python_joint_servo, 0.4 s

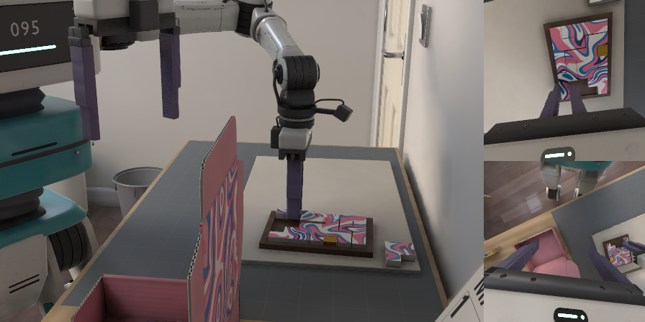R joints 114 11 -86 95 -66 96 -94, 372 12 282, 0 0 -100, 0 100 0, 128. L joints 93 75 -109 112 -95 75 67, 390 372 36, 0 0 -100, 48 -88 0, 22. Torso joints 348. Base. Camera 1004 -509 491, -61 72 -32, 77 64 0
right.servo_j([1.988, 0.198, -1.500, 1.652, -1.148, 1.682, -1.649])
right.gripper.move(0.128)
left.servo_j([1.628, 1.305, -1.895, 1.962, -1.660, 1.317, 1.168])
left.gripper.move(0.022)
torso.move(0.348)
base.move(0.000, 0.000, 0.000)

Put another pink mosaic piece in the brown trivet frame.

left.servo_j([1.621, 1.307, -1.898, 1.960, -1.665, 1.308, 1.167])
left.gripper.move(0.017)
